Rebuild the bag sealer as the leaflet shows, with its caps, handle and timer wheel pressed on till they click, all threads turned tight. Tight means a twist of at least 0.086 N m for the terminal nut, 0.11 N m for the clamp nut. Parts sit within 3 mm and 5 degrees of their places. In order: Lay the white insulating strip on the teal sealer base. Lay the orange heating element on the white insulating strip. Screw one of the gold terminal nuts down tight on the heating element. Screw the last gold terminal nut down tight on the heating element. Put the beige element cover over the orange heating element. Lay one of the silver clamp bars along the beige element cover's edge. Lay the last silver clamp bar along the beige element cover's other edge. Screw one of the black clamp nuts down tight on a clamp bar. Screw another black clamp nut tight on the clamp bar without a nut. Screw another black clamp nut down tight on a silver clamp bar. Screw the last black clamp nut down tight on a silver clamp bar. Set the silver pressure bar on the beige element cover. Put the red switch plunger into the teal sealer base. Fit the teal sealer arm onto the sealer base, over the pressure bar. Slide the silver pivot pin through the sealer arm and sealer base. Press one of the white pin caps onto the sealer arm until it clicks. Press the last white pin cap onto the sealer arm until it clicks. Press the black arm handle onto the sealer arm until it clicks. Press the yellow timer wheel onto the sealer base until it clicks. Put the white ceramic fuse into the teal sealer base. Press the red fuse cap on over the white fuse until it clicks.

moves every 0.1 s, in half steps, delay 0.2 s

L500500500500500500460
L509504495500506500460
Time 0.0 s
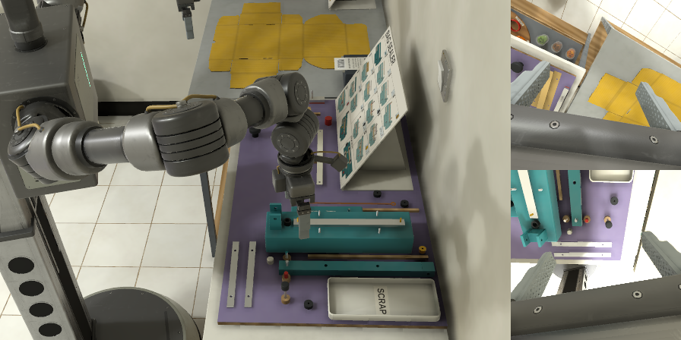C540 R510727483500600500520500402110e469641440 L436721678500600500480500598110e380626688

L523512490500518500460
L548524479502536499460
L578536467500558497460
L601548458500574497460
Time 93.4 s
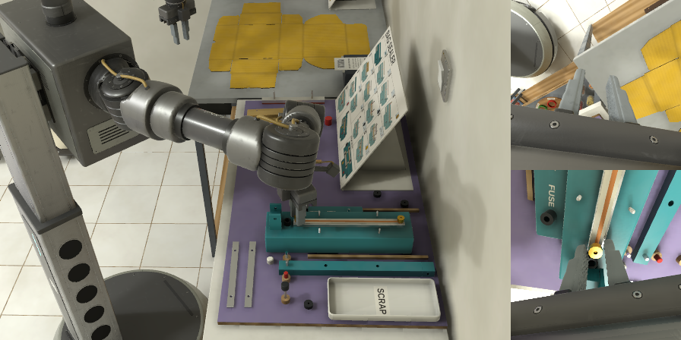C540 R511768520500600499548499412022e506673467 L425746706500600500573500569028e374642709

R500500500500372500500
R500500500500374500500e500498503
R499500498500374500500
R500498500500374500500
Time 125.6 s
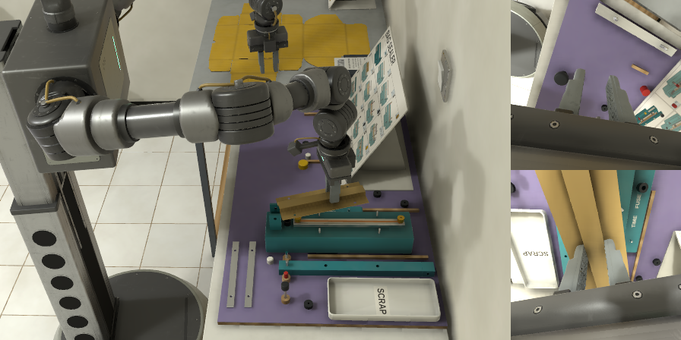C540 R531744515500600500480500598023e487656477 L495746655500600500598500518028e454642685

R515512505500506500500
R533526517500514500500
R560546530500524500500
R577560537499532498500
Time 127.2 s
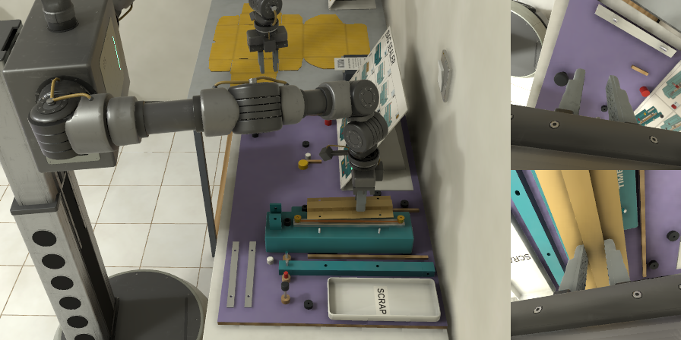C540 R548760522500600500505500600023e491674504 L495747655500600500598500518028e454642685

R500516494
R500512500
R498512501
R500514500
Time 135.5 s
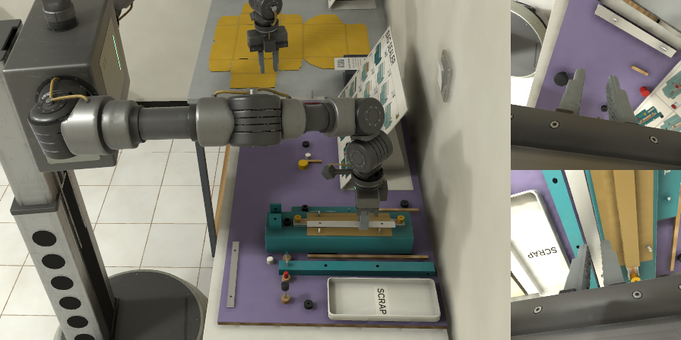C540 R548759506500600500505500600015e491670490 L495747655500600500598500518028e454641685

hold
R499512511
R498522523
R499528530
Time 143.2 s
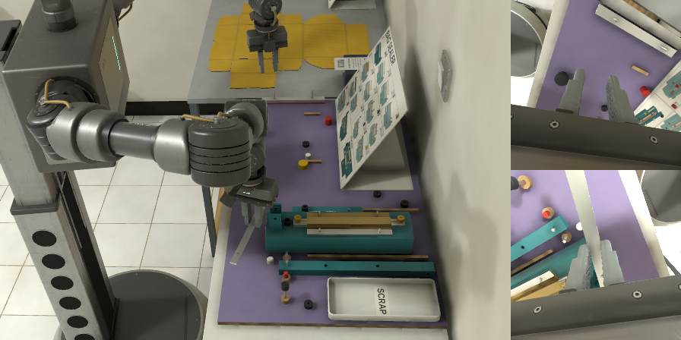C540 R488754507499600500408499539015e478658452 L495746655500600500598500518028e454641685

R626512529499572498500e533516572
R626516529500572497500
R627518530500572497500
R623518529499572498500
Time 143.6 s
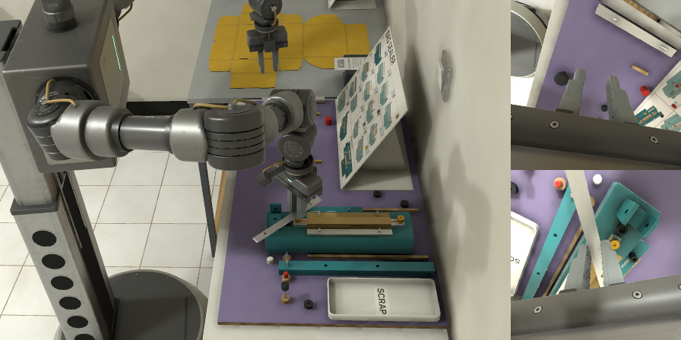C540 R514754512498600500440499580015e483659464 L495746655500600500598500518028e454641685

R619518527499568498500
R606518522497562497500e518538625
R582514519497546497500
R556506513497530497500
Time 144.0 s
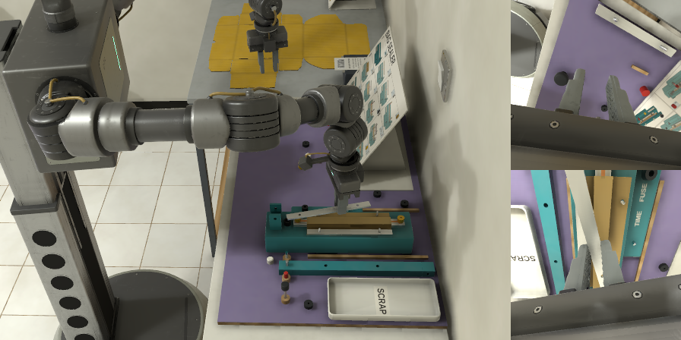C540 R539758518498600501486499599015e490667484 L495746655500600500598500518028e454641685

R528502505497514497500
R510502499499506498500
hold
hold
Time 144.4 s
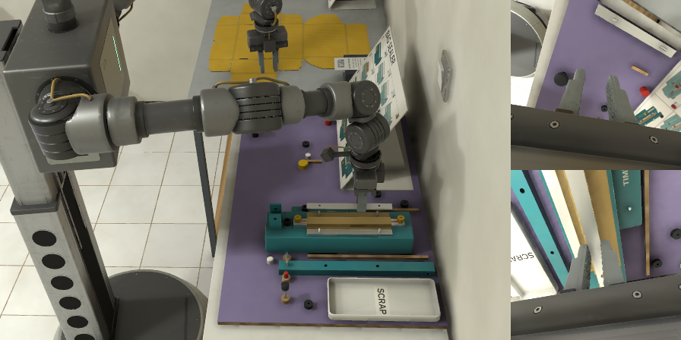C540 R549759520500600500505500600015e491673503 L495747655500600500598500518028e454642685

hold
R499512511
R498522523
R499528527
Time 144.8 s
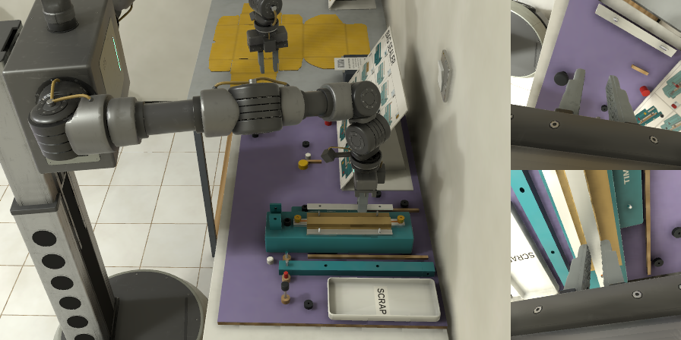C540 R549759520500600500506500600015e491674504 L495746655500600500598500518028e454642685

R502526524502500499500
R500522516
R500518506
R500512500
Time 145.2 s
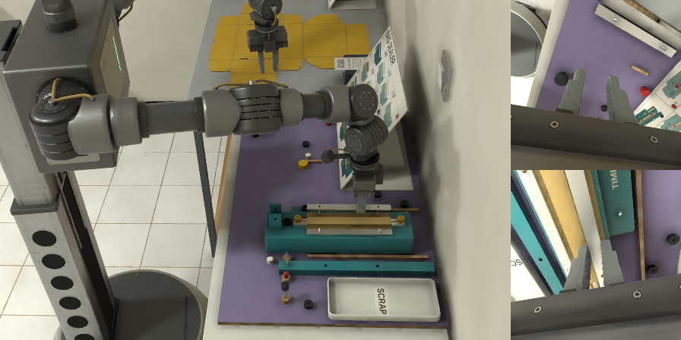C540 R549765525500600500506500600015e490678509 L495747655500600500598500518028e454642685

R500512500
R501510502
R500510503
R498508501
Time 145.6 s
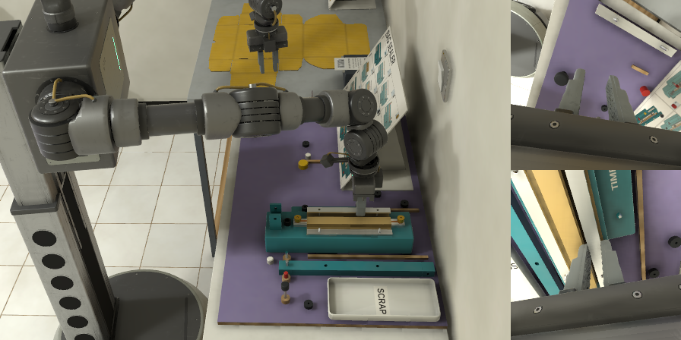C540 R549768526500600500506500600015e490681510 L495746655500600500598500518028e454642685

R500508500
R500508500
hold
R500508500500500500500
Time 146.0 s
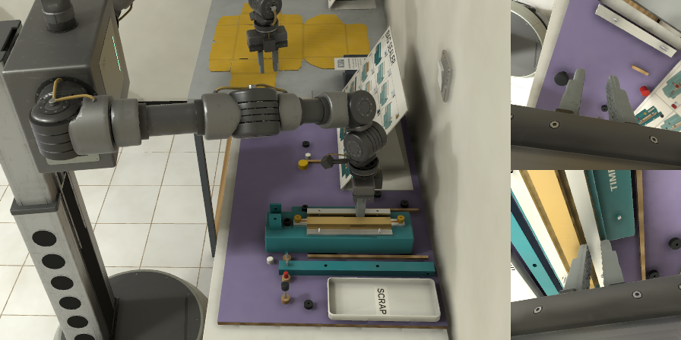C540 R549769526500600500506500600015e490682511 L495746655500600500598500518028e454642685

hold
hold
R500496500
R500486500
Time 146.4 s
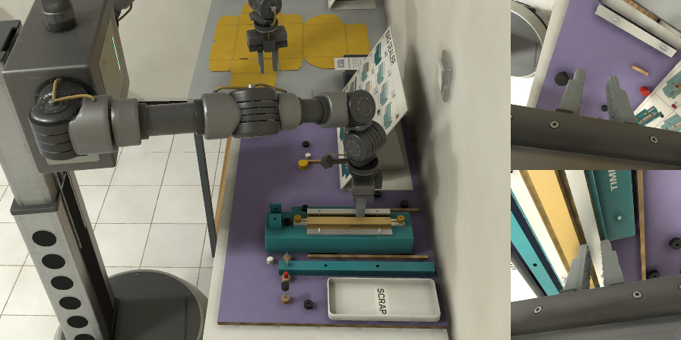C540 R549769526500600499506500600015e490682512 L495746655500600500598500518028e454642685

R502474499
R499468498
R497466500
R497468497
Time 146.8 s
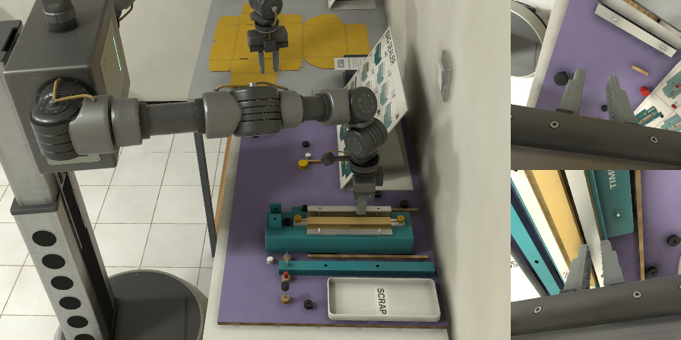C540 R549765526500600500506500600015e490680510 L496747655500600500598500518028e454642685

R498478486
R500486476
R499492472
R498494476
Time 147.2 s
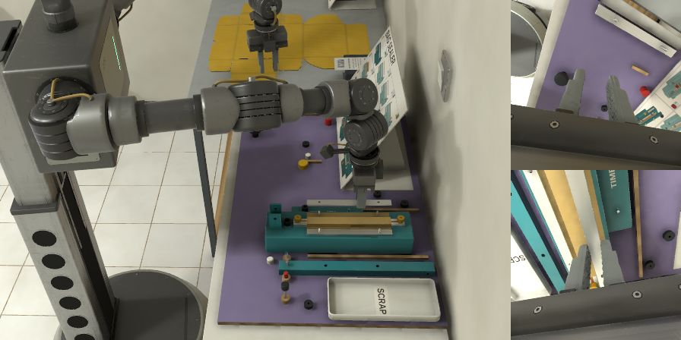C540 R549760524500600500506500600015e490675508 L495746655500600500598500518028e454642685

R498496486
hold
R500500500
hold
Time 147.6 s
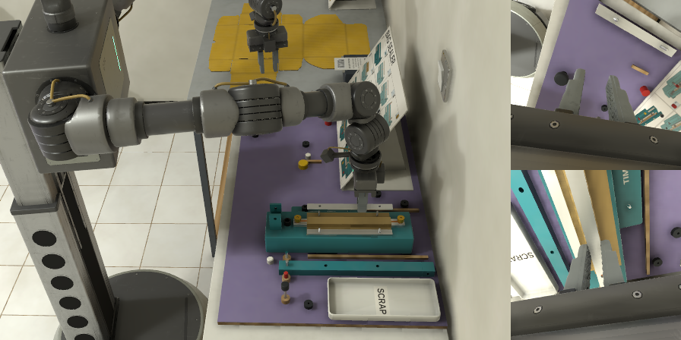C540 R549759520500600500506500600015e491673503 L495746655500600500598500518028e454642685

hold
R499512508518500500500
R499524520538500499500
R501534528556500497500
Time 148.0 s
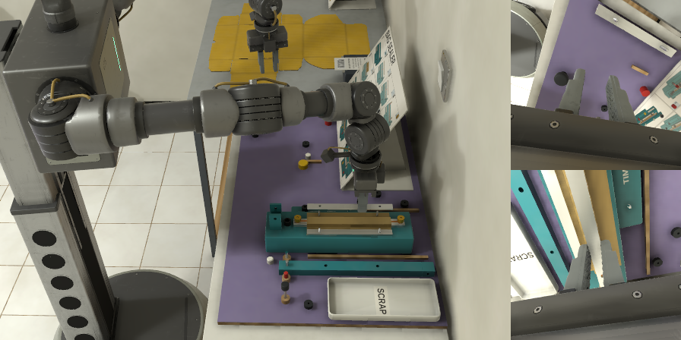C540 R549759521500600501506499600015e491673503 L495746655500600500598500518028e454642685

R502534530561500497500
R501526520543500497500
R501516510521500497500
R500506506
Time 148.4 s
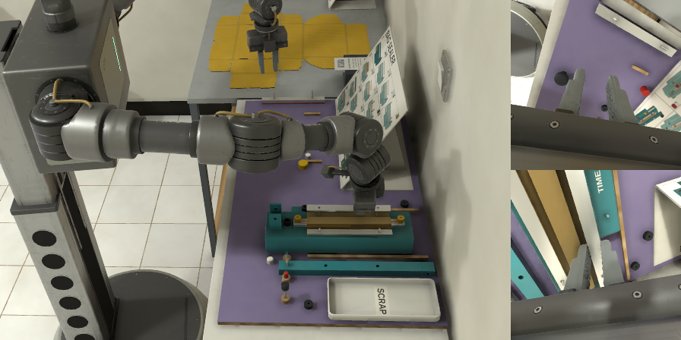C540 R549766526501593536506464593015e490680485 L495746655500600500598500518028e454642685

R498502501
R499502496
hold
R500502494
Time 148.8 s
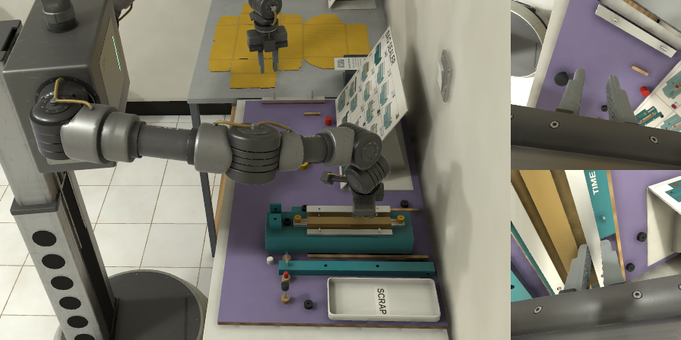C540 R549767527502591541505459591015e489683481 L495746655500600500598500518028e454642685

hold
R499498498
R499498498497500500500
R499498498487500500500
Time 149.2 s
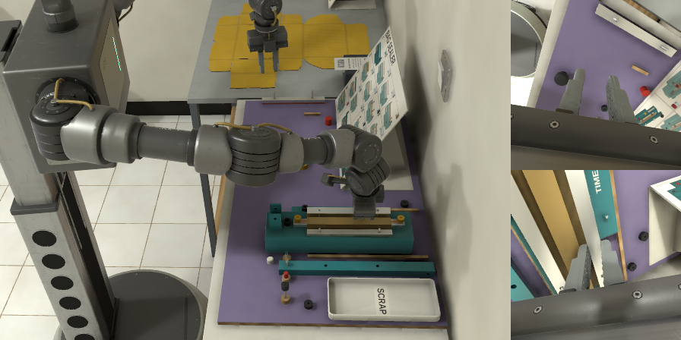C540 R549767526502591541505459591015e489683480 L495746655500600500598500518028e454642685

R500500500476500502500
R501498502460500503500
R500496503452500502500
R498494501454500502500
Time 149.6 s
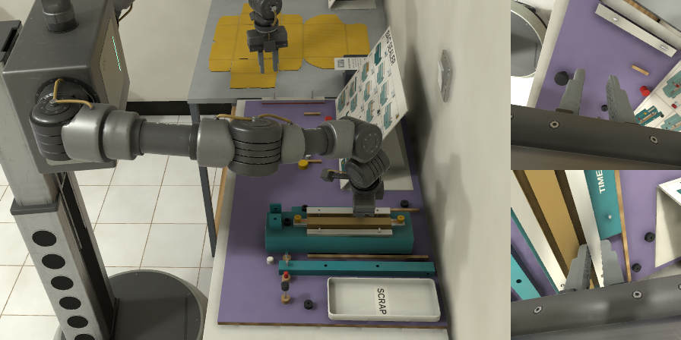C540 R549767526501595530505470595015e490682485 L495746655500600500598500518028e454642685

R499494498464500502500
R500498500479500500500
R500502500
R499508498
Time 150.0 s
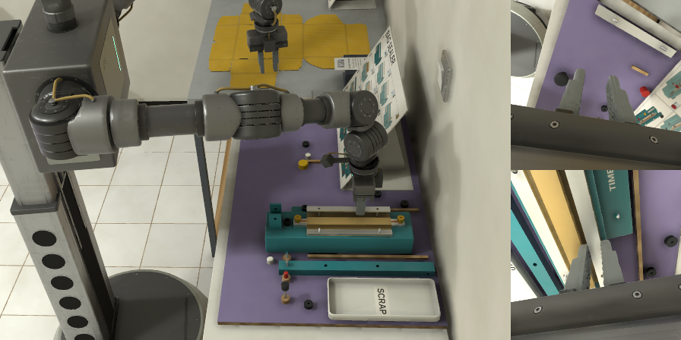C540 R549766526500600502506498600015e490680507 L495747655500600500598500518028e454642685

R500510500
R500510503
R500506506
R500506503
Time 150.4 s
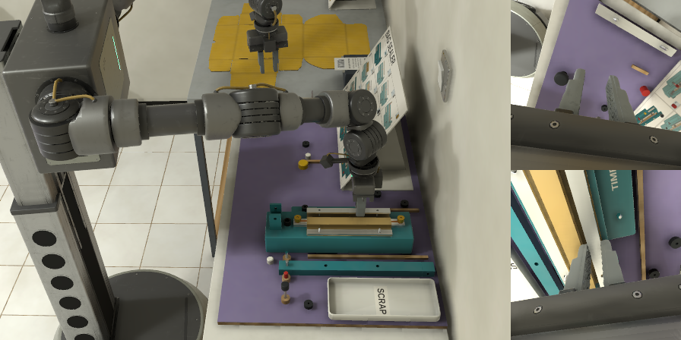C540 R549768526500600500506500600015e490681510 L495746655500600500598500518028e454642685

R500506500
hold
hold
hold
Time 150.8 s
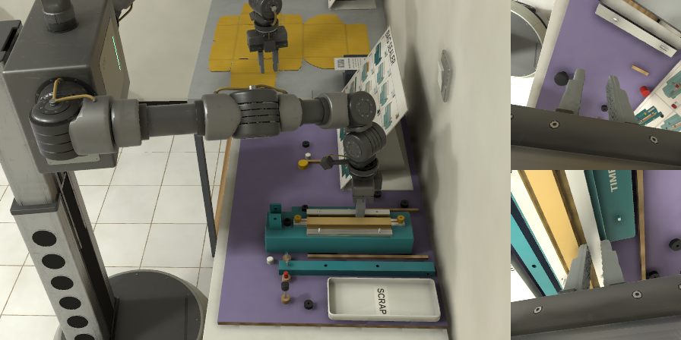C540 R549769526500600500505500600015e490682511 L495746655500600500598500518028e454642685

R498508501
R498514501
R500512503
R500506503500500500510
R500502503500500500504
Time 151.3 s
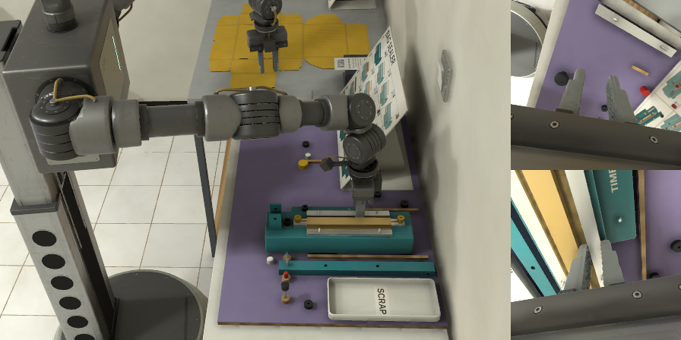C540 R549771526500600500505500600015e490684512 L495746655500600500598500518028e454642685

hold
hold
R502498499
R502490499
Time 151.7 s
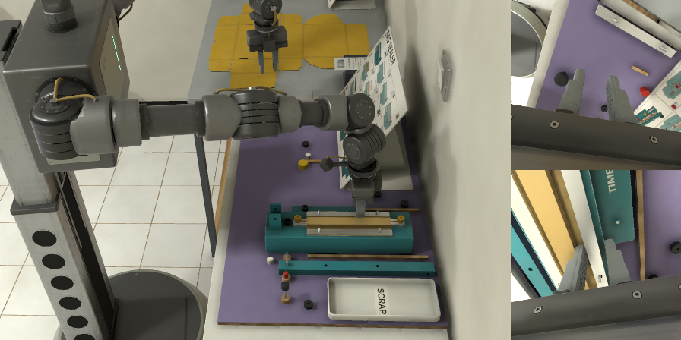C540 R549771527500600500505500600020e489684513 L495747655500600500598500518028e454642685

R500478500
R496460495500496500500
R491452484500488500514
R472470450500464500500e509456397
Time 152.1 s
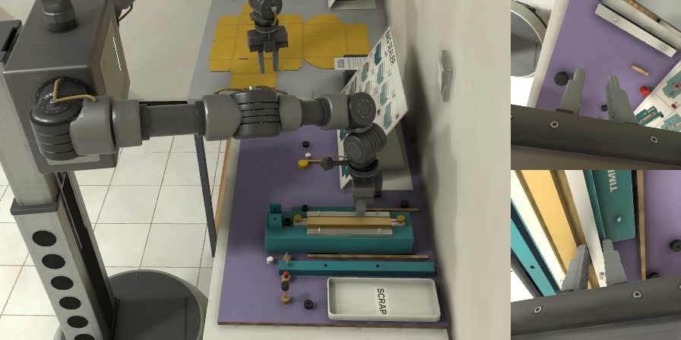C540 R549769526500600500505500600019e490683512 L495747655500600500598500518028e454642685

R451498418500438500500e501466351
R441514398501420502500
R437520393501416502500
R435522395501416502500
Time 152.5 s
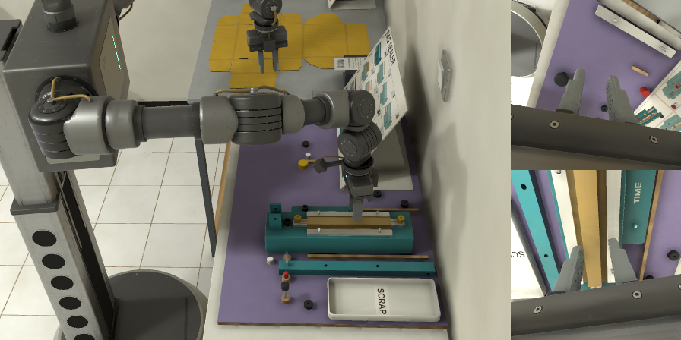C540 R544764518500600499481501598033e491674493 L495747655500600500598500518028e454641685

R434520396501416502500
R434522396501416502500e460490392
R435522395500416500500e454498395
R438522398500420500500e450508403
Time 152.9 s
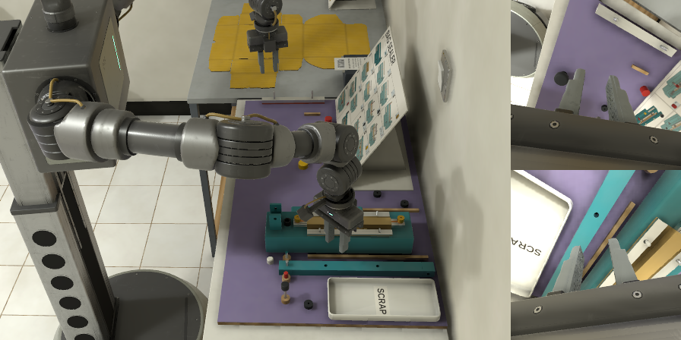C540 R531768496500600500429500570033e485669466 L495746655500600500598500518028e454641685

R444518408500428500500e451510416
R458514433500446503500e462508438
R475508458498464501500e478504469
R488504484498482501500e491500487
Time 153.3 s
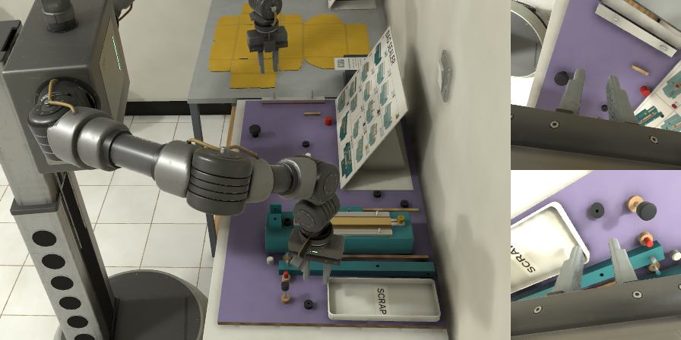C540 R518772475500600500402500522033e475670446 L495746655500600500598500518028e454642685

R498500494e496498493
Re501496502
R499502498
hold
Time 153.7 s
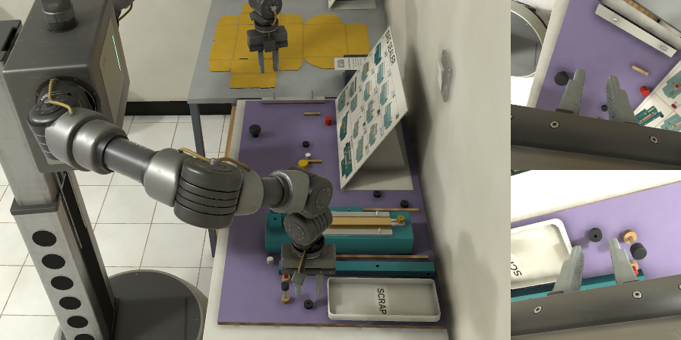C540 R515773470500600500400500505033e472670441 L495746655500600500598500518028e454641685

hold
hold
R501516502
R501532502e503532500
